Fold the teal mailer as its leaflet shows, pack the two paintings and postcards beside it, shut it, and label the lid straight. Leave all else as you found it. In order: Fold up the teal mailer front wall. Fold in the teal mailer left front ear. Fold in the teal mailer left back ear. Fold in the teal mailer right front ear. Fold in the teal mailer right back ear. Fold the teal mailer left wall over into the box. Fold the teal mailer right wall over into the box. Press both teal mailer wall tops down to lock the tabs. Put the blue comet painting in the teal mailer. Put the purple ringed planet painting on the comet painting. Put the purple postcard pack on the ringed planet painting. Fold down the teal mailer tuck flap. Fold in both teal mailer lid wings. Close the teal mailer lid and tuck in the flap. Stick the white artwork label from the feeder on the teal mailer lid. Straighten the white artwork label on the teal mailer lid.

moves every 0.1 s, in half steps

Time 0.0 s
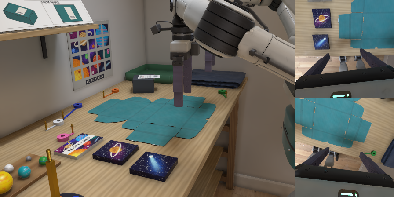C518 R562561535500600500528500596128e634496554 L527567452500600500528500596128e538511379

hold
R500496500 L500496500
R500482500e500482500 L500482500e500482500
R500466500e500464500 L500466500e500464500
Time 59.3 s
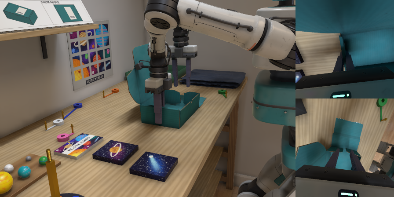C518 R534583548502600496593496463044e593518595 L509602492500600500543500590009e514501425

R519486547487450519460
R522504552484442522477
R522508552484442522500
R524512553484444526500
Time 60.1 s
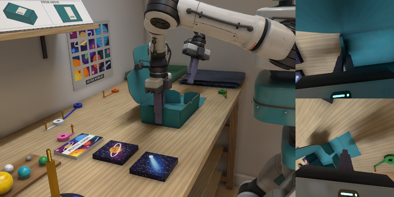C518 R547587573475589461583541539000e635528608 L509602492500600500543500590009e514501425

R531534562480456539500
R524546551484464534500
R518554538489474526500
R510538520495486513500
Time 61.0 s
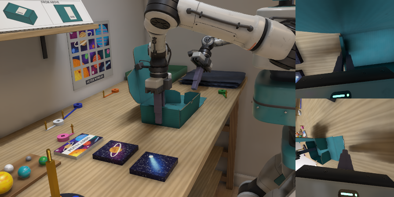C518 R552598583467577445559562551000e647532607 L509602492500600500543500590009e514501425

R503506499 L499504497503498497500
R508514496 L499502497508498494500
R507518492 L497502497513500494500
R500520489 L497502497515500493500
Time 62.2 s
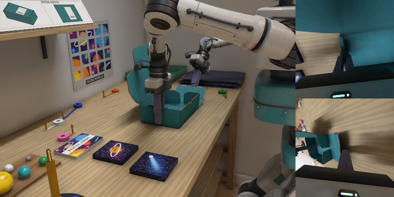C518 R548599573468577444554563556000e643532608 L508602491500600500542500591009e513501424

R485450471502490505500
R482448466502490505500
R485460471501492504500
R493482485
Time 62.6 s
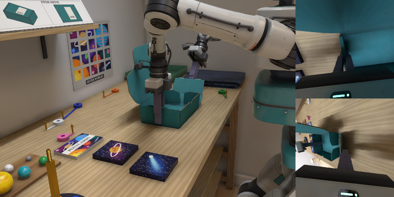C518 R545587566469577444547564561000e640531608 L508602491499600500542500591009e513501424

hold
hold
R497500501500500500500
R499500502500500500540
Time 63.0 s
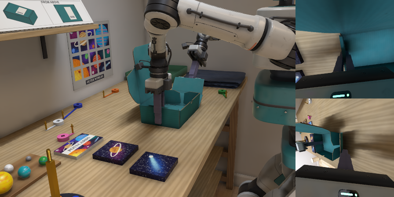C518 R545586565469577443547564561000e640531608 L508602491499600501543500591009e513501424

R498500499500500500540
R498502499500500500540
R498502499500500500540
R500502500500500500526 L502508501499500497500
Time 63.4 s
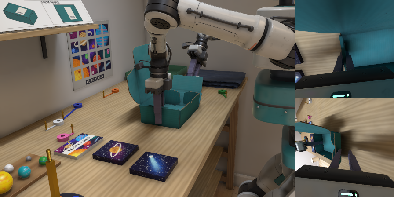C518 R545586566469577444546564561040e640531608 L508602492499600501542500591009e513501424

hold
R495498496497500501500
R478488471492496506500
R463480442488492511500
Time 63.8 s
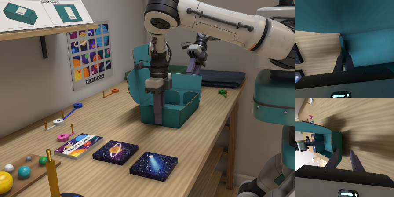C518 R543585563469574441544566560044e639532608 L508602492498600501542500591009e514501425

R462484429493488513500e462506499
R468494429500484513500e454500498
R473508437503486510500e455504497
R479518450505490504500e463512495
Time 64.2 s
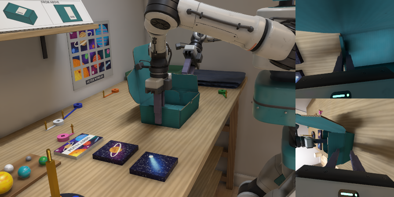C518 R536584548469571436532571563045e630533608 L508602492498600501542500591009e514501424

R482522460506496500500e464510494
R484522467510498497500e463502495
R490514480
R494504492503500499500
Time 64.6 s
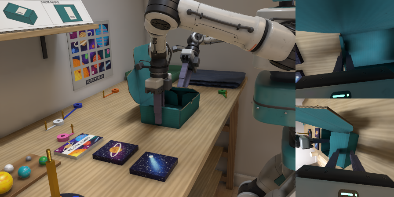C518 R533587542471574439531567567044e623534607 L508602492499600500543500591009e514501424

R499502497
hold
R500504500501500498488
R501508503506500496500
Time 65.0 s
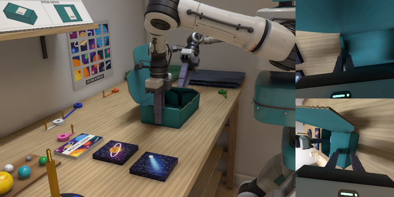C518 R533587541471574440531567567045e623533607 L508602492498600500542500591009e514501424

R502512505515500493500
R503514503526500488500
R501514503531500484500
R502514501534500482500
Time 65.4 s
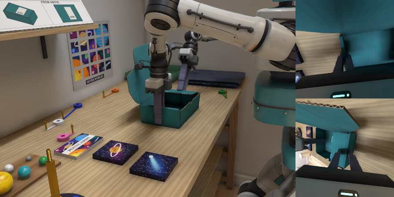C518 R533588541477585452536553577033e616530606 L508602492499600500542500591009e514501424

R500516500535500485500
R500520500533502484500
R500524500534502482500
R499530502536500483500
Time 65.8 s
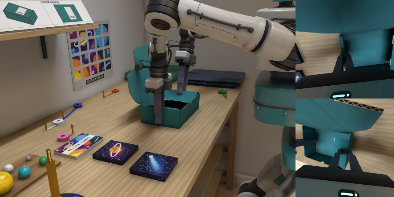C518 R533591541487596475541528587033e603525601 L508602492498600500542500591009e514501424

R499534502536500483500
R501540504531502485500
R501546504523502489497
R501546504515500493500
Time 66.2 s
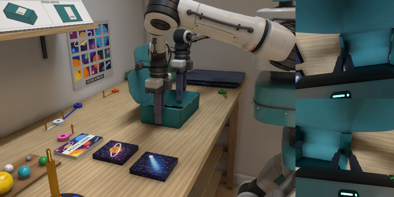C518 R532598541498600497543504590033e590523593 L508602492499600500542500591009e514501424

R501540504508500496500
R501526504
hold
hold
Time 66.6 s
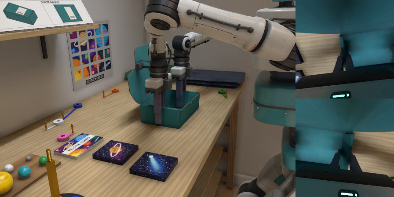C518 R533603541499600500543500590030e588525591 L508602492499600500542500591009e514501424

hold
hold
R499502502500500500503
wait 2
R501502504501500498490
R503500510501500498469
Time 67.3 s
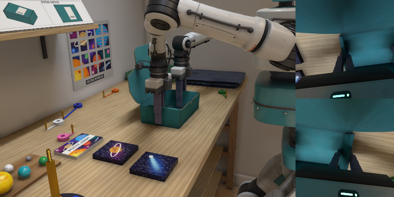C518 R533603541500600500543500590033e588525592 L508602492499600500542500591009e514501424

R504500512
R504498512
R506498513
R501498503502500501500 L501508498
